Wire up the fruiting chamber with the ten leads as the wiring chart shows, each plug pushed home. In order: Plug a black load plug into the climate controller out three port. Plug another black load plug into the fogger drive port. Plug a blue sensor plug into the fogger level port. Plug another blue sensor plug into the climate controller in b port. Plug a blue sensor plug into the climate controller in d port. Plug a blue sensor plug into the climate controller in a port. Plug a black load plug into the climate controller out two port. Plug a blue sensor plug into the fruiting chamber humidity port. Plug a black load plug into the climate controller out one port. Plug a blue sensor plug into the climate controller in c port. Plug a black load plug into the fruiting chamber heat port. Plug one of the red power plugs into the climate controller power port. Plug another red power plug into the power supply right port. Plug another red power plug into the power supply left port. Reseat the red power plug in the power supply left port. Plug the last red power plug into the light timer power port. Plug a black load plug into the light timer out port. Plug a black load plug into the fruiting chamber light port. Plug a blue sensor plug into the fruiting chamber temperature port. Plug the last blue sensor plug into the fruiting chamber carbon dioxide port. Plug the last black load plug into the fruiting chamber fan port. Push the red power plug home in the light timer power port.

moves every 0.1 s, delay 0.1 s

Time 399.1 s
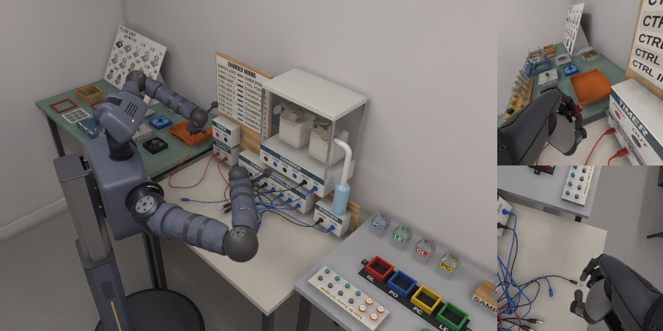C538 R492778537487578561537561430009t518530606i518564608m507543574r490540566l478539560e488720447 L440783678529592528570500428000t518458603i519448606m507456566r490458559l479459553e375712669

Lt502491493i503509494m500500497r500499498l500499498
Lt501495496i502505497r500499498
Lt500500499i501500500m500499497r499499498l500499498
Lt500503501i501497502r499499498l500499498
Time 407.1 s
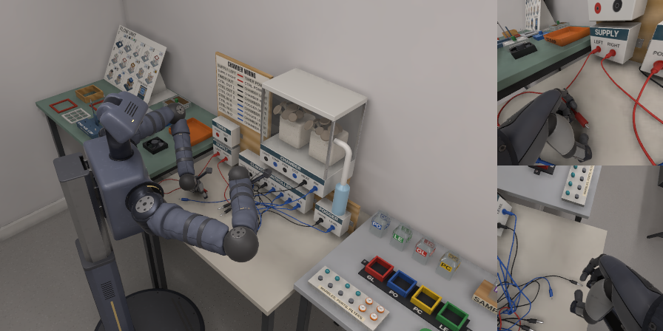C538 R492778537487578561537561430009t518530606i518564608m507543574r490540566l478539560e488720447 L442835632540590516538500407035t515486610i515416610m506456574r490460565l479461559e413743657

L492480496t500499500i500502500
L491480496
L493483498
L496490499
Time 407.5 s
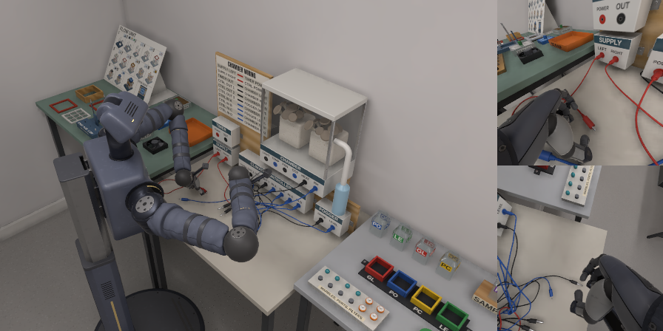C538 R492778537487578561537561430009t518530606i518564608m507543574r490540566l478539560e488720447 L439827631540590516538500407035t515487609i515420610m506456574r490460566l478461559e412739659

L498496499
L499499499
hold
hold
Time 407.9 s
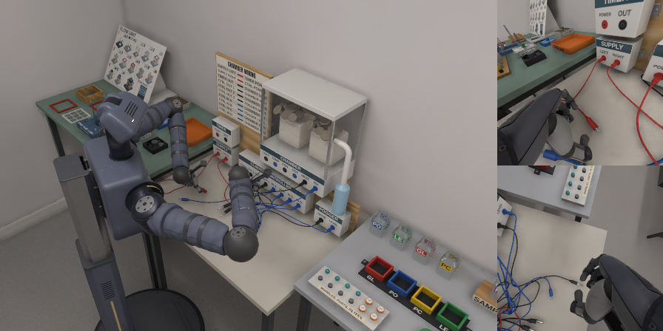C538 R492778537487578561537561430009t518530606i518564608m507543574r490540566l478539560e488720447 L438824630540590516538500407034t515487609i515420610m506456574r490460566l478461559e411738659

L500500502496505498500t501493497i501507497
L499501505492511496500t502488497i502512497e470493518
L498500507488516495500t502488497e443498528
L497500508485520496500t501490499i501508500e420502531
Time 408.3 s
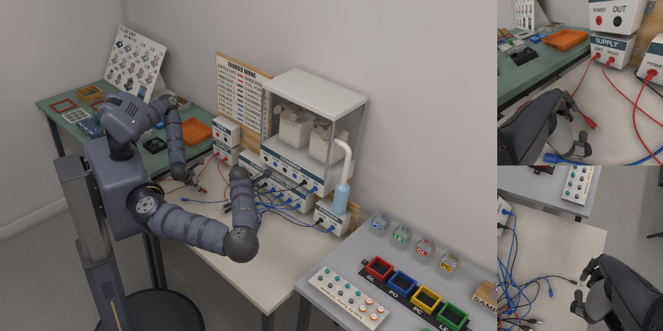C538 R493778537486578561537561430009t518530606i518564608m507543574r490540566l478539560e488720447 L438825631544590508530494405025t516481607i516426608m506456574r490460566l478461559e405736663

L497500510484525497500t501494500i501505500e405501525
L497500511485530497500i500502500e401501513
L499498511490533497500t500500498i501508497m500500499r500500499l501500499e415501502
L498498512496534497500t500503500i500502500m500501500r500501500l501500500e432504494
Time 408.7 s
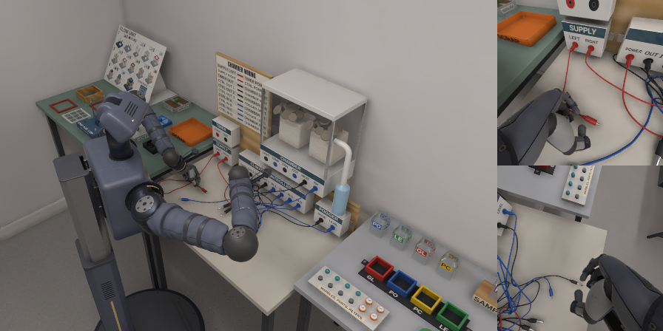C538 R492778537487578561537561430009t518530606i518564608m507543574r490540566l478539560e488720447 L437825634542585467489469406011t518471607i517434608m506456574r490460566l478461559e368737672

L499499512503533496500t500500499i500501500r500501500e449507492
L499499511508530494500t501489496i502509496m500500498r500500498l500500499e465506492
L499500507508519494500t500498501i500499501m500499500r500499500l500500501e479504495
L499500503505509496500t500496499i500504499m500500499r500499499l500500499
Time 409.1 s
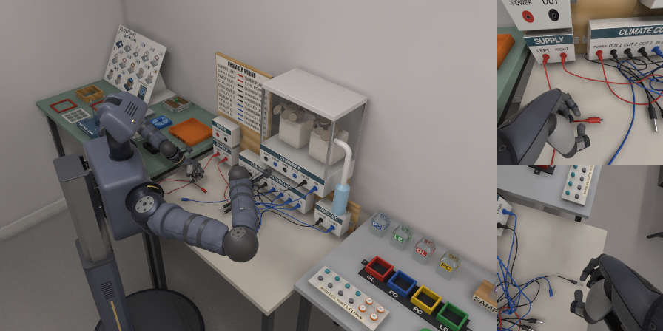C538 R492778537487578561537561430009t518530606i518564608m507543574r490540566l478539560e488720447 L436824638529585456446476419003t518467604i519441605m506457573r490460565l479461559e345739670

L500500500502504498500t500504503i499494503m500500502r500500501l500500501
L500500501502502498500t500503501
L499500501502503498500t500503501
L499500501502503498500
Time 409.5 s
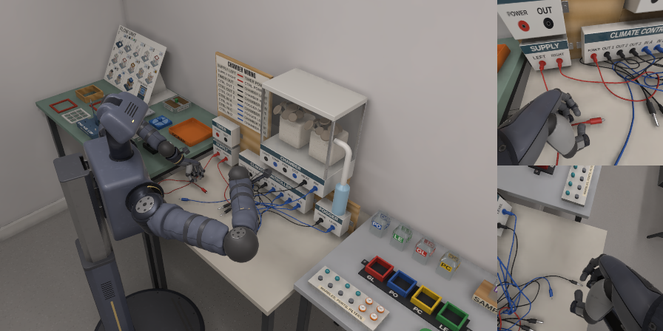C538 R492778537487578561537561430009t518530606i518564608m507543574r490540566l478539560e488720447 L436824638530586458440482422008t518469606i518437608m506456574r490460566l479461560e343740669

L500500501502503498500e495503498
L501500500502503498500e493507497
L500500501502503498500e492508496
L500500501502503497500e491507496
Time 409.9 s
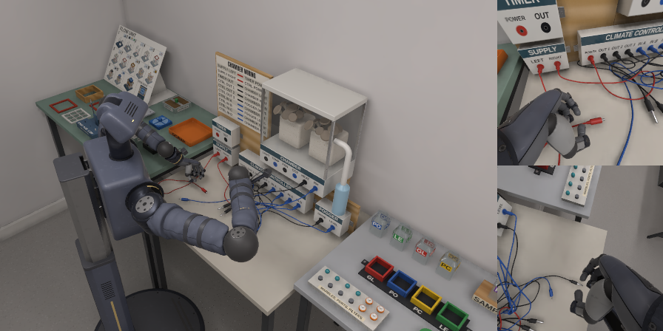C538 R492778537487578561537561430009t518530606i518564608m507543574r490540566l478539560e488720447 L436824639530586459436486425009t518470606i518436608m506456575r490460566l479461560e341741668

L500500501502503497500e491507496
L500500501502502498500e491508496
L499500501502502498500e490509495
L500500500502503498500e490510495
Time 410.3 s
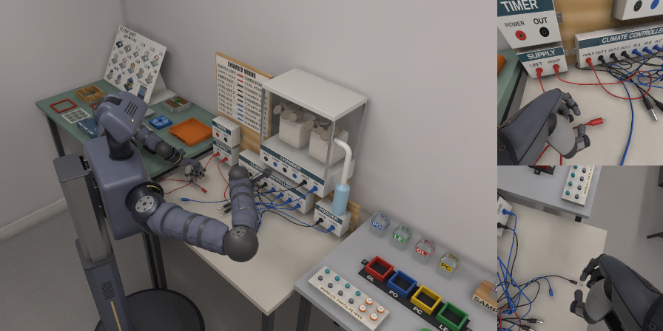C538 R492778537487578561537561430009t518530606i518564608m507543574r490540566l478539560e488720447 L436824639531586460432491427009t518470606i518436608m506456575r490460566l479461560e337745666

L501500499502503497500e491513494
L500500501502502497500e490512493
L499499501503502498500e489511493
L500499501503503498500e490513492
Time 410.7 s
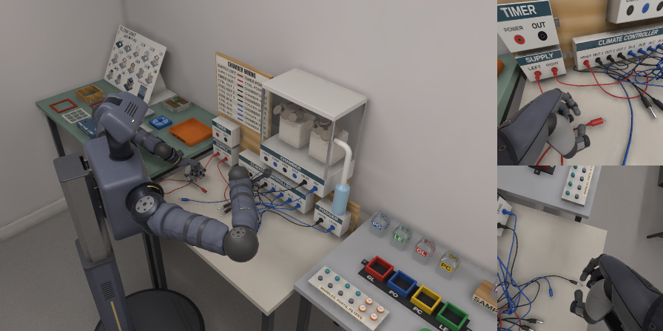C538 R492778537487578561537561430009t518530606i518564608m507543574r490540566l478539560e488720447 L436824639533586461429495429009t518470606i518436608m506456575r490460566l479461560e333749664

L501500500502503497500e490513492
L499500502e491509493
L499500502501500499500
hold
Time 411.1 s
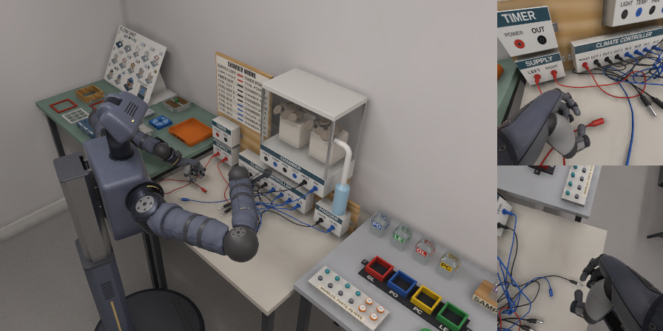C538 R492778537487578561537561430009t518530606i518564608m507543574r490540566l478539560e488720447 L435824640534586463427500432009t518470606i518436608m506456575r490460566l479461560e328754661

hold
hold
L505505495
L510511489500501500500
L513515486
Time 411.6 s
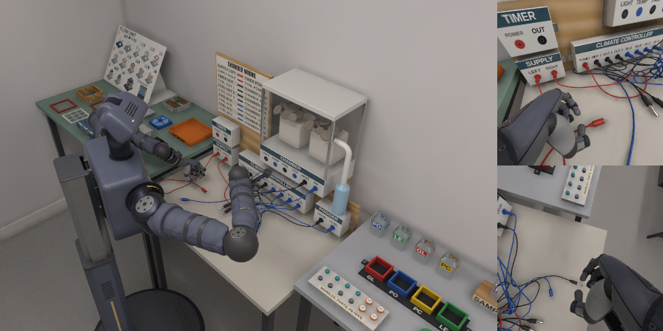C538 R492778537487578561537561430009t518530606i518564608m507543574r490540566l478539560e488720447 L436825640534587464427500432009t518470606i518436608m506456575r490460566l479461560e328757660

L513517487500501500500
L509518490e504530487
L505517495e500525486
L502513498e498518488
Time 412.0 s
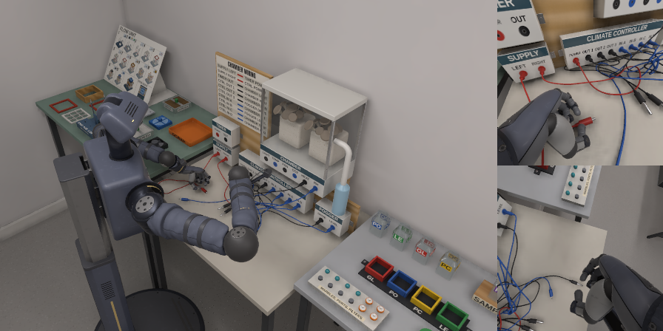C538 R493778537487578561537561430009t518530606i518564608m507543574r490540566l478539560e488720447 L441832634534587463426500433009t518470606i518436608m506456575r490460566l479461560e331771655

L500509499e498512492
L500505500e498507495
hold
Li499500500
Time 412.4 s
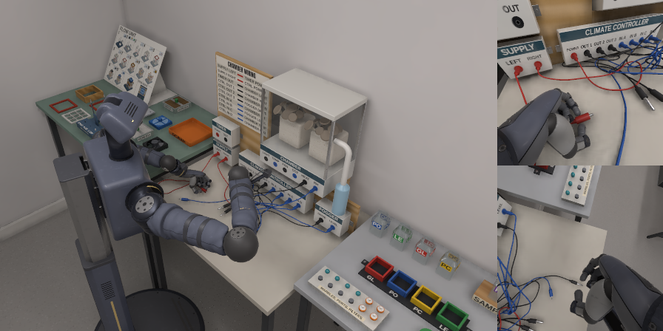C538 R492778537487578561537561430009t518530606i518564608m507543574r490540566l478539560e488720447 L442836634534587463426500433009t518470606i518436608m506456574r490460566l479461560e330777651

Lt500496500i500504500
Li500505500
Lt500496500e498503497
Lt499497500i500505500
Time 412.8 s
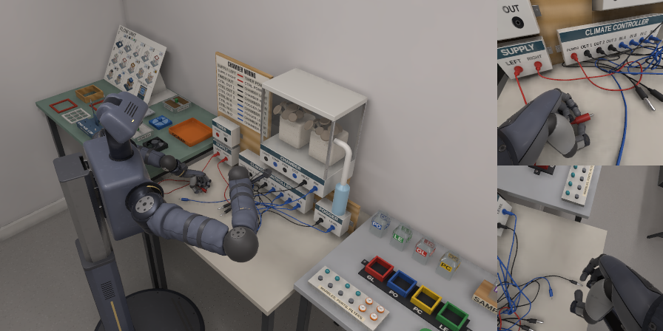C538 R492778537487578561537561430009t518530606i518564608m507543574r490540566l478539560e488720447 L442836634534587463426500433005t518468606i518439608m506456574r490460566l479461560e330777651

Lt500497498i501504498m500500499
Lt501486492i503515491m500500497r500500498l500500498
Lt503476484i505523483r500500497l501500497
Lt503475484i505523483m500500497
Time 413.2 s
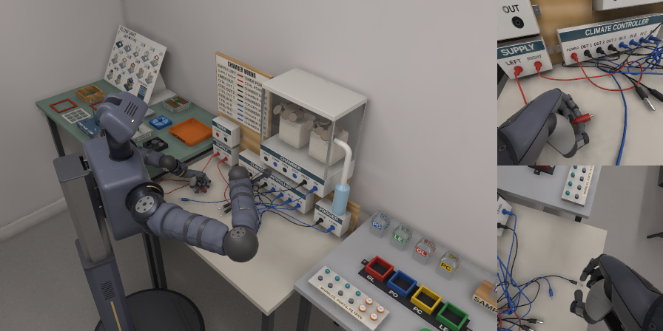C538 R492778537487578561537561430009t518530606i518564608m507543574r490540566l478539560e488720447 L442836634534587463426500433002t518466605i519442607m506456573r490460565l478461559e330778651

Lt502479488i503520487m500500497r500500497l501499497
Lt502484491i503516490m500500497r500500497
Lt502486493i503515492m500500497l500500498
Lt502483490i503517489m500500497r500500497l500500498
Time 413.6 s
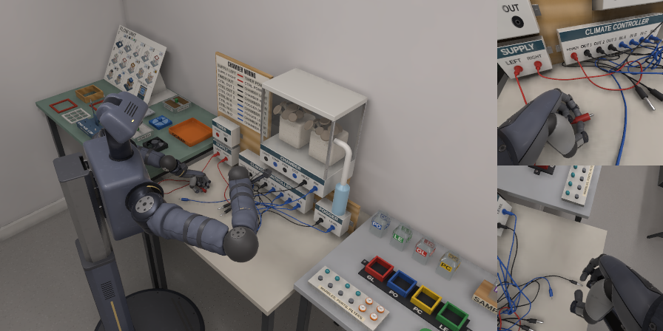C538 R492778537487578561537561430009t518530606i518564608m507543574r490540566l478539560e488720447 L442836634534587463426500433000t518464605i519442607m507456569r490460561l479460555e330778651

Lt502480487i504519487m500500497l500500498
L500499500t503477484i505522484m500500497r500499497l500499498
L500491500t503475482i505524481m500500497l500499498
L500480501498498501500t503476484i505523483r500499498l500499498
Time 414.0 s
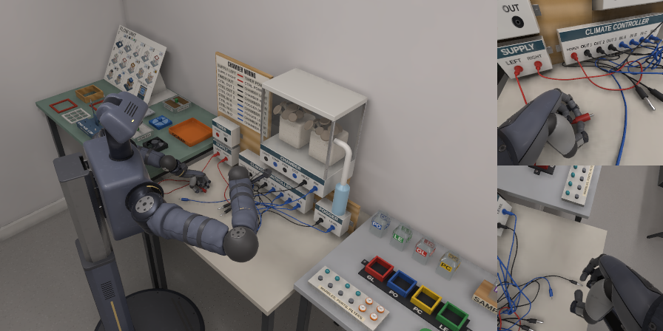C538 R492778537487578561537561430009t518530606i518564608m507543574r490540566l478539560e488720447 L442836634534587463426500433000t518464605i519442607m507456566r490460559l479460553e330777651

L499471505494492506500t502480487i504520486m500499497r500499498l500499498
L498466508489486512500t502484491i503517490r500499498l500499498
L497467510485483514500t502488493i503514492m500499498
L496470512482480514500t502485491i503516490m500499499r499499499
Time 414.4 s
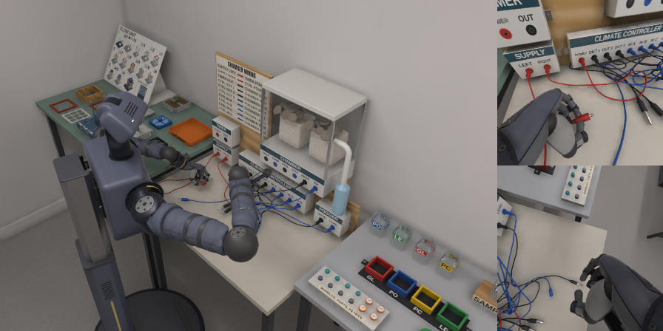C538 R492778537487578561537561430009t518530606i518564608m507543574r490540566l478539560e488720447 L441827635532586460432491427000t518464605i519442607m507456563r490459556l478458551e332772655

L496471515482477512500t502482489i504519488m500499500r499498500
L496470517485475510500t503479486i505521485m500500501
L496471521493472506500t503477484i505523483l500500501
L497472525501470502500t504475482i506524481
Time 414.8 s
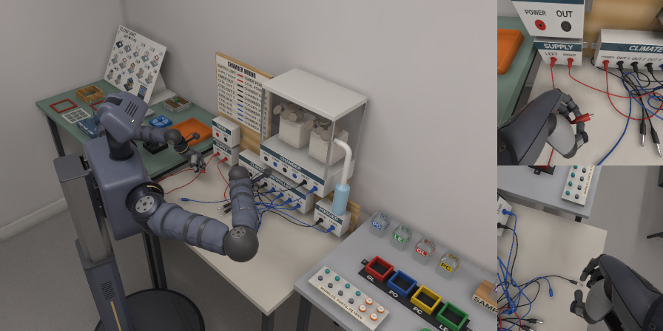C538 R492778537487578561537561430009t518530606i518564608m507543574r490540566l478539560e488720447 L440813640530580449462461416001t518465606i518442607m507454562r490457555l478458550e336767660

L497475526508471501500
L498479527514472502500e522517500
L500483526518473504500e533523500
L502486525518475505500e538512505
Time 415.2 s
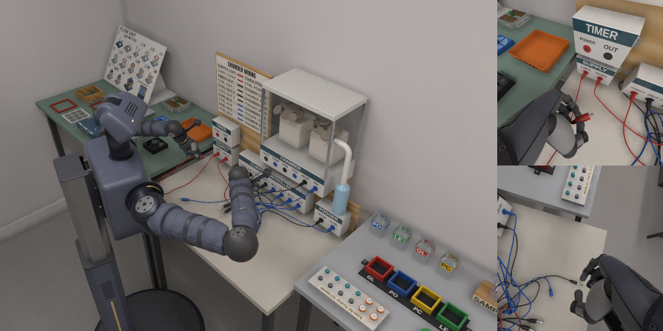C538 R492778537487578561537561430009t518530606i518564608m507543574r490540566l478539560e488720447 L439802652546583469503464407000t518464605i518443607m507455562r490457556l478458551e341769661

L503490521514481505500e533501507
L503494517510486505500e526498506
L502495515507488504500t503476483i506523482e522496505
L504495514506488503500t502480487i504520486m500500499r500500499l500500499e521482510
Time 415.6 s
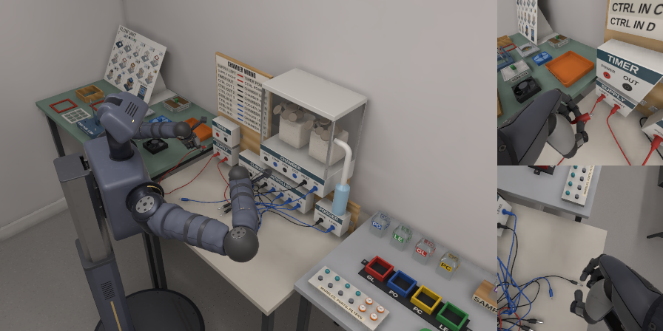C538 R493778537487578561537561430009t518530606i518564608m507543574r490540566l478539560e488720447 L439796664544590506538488408000t518464605i518443607m507455562r490457556l478458551e355771663

L507499520506486504500t502484490i504517489m500499498r500499498l500499498e523466516
L511503531505482505500t501488493i503513492l500499499e529465514
L514505536503482504500m500499500l501500500e528473509
L516505531501487502500t502484491i504516490m500501501r500500501l501501501e524480505
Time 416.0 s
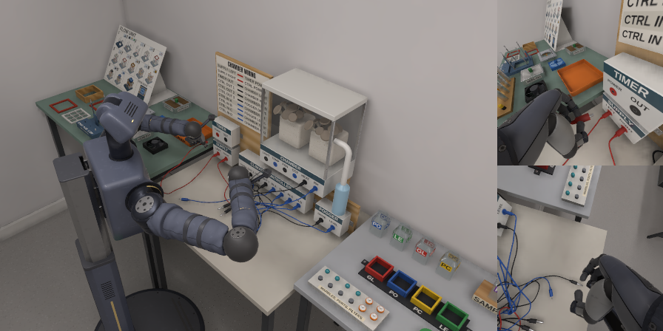C538 R492778537487578561537561430009t518530606i518564608m507543574r490540566l478539560e488720447 L442796674535591523558498419001t518465606i518443607m507454561r490456554l477457549e365760669

L514504523500492500500t502481489i504518488e517485503
L511502516500496500500t503479486i505520485m500501501e512488502
L508500509i505520486e507493501
Lt502483490i504517489m500499499r500500499
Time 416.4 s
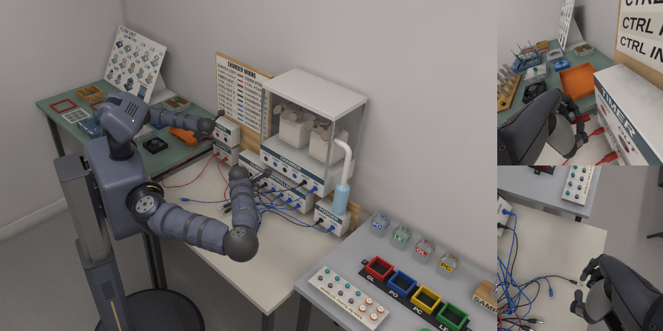C538 R492778537487578561537561430009t518530606i518564608m507543574r490540566l478539560e488720447 L448798686529591529569500428001t517465605i519443607m507455562r490456555l478458550e374753670

Lt501487493i502513492
Lt501488494i502512493
Lm500500501
hold
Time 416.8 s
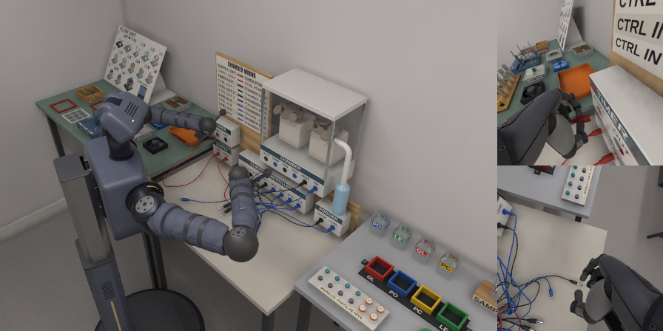C538 R492778537487578561537561430009t518530606i518564608m507543574r490540566l478539560e488720447 L449798687529591529569500428001t516465606i524443607m507454561r490456555l478458550e375752670

L500500500t505488493i494509495m500501501r500500501
hold
L500501498499499500500
L500502490499497500500e506497500
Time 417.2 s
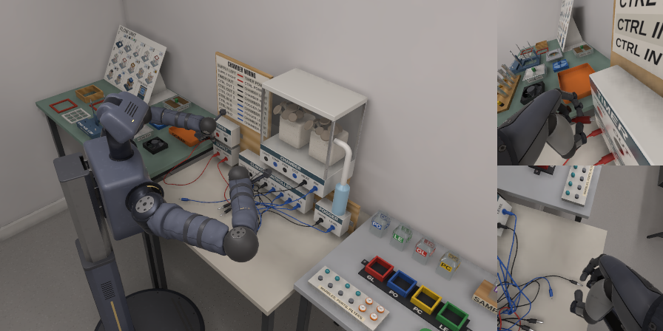C538 R492778537487578561537561430009t518530606i518564608m507543574r490540566l478539560e488720447 L449798687529591529569500428001t516465606i522443607m507455562r490457556l478458550e374752670

L499505481500495500500e510495500
L500508471499492500500e517493499
L500511464498490501500e525487498
L500514462499488502500t503485491i501513491e532484496
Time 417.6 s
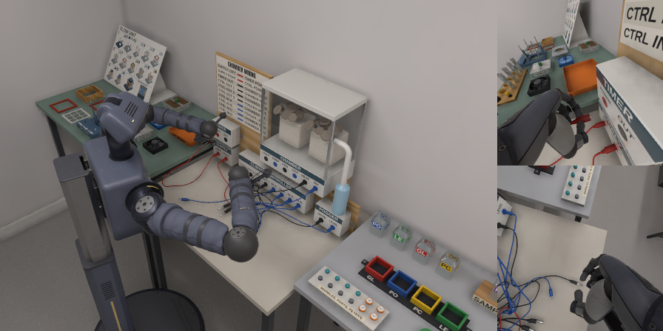C538 R492778537487578561537561430009t518530606i518564608m507543574r490540566l478539560e488720447 L448800679528591530574499433001t517465606i520443608m507455562r490456556l478458550e379750670

L500517463499488502500t504482489i502516489e534488493
L501520464498488501500t504480487i502518487e531496491
L501523465498488501500t504477485i503520485e530502489
L501525466497488501500t504479487i504518487e531502487
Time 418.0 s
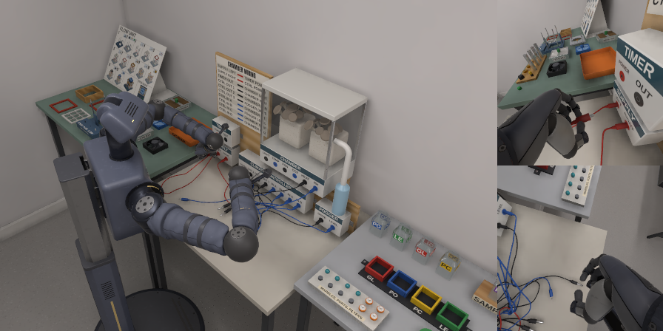C538 R493778537487578561537561430009t518530606i518564608m507543574r490540566l478539560e488720447 L448808663520592532585500447001t518465606i519443607m507455562r490456556l478458550e393746667

L502526468497488501500t504477485i504520486e530502486
L503527469498488501500t504475483i505522484e529502485
L502529472498489501500t503477485i505520485e528501484
L501529479498492500500t503475483i505522483e522502486
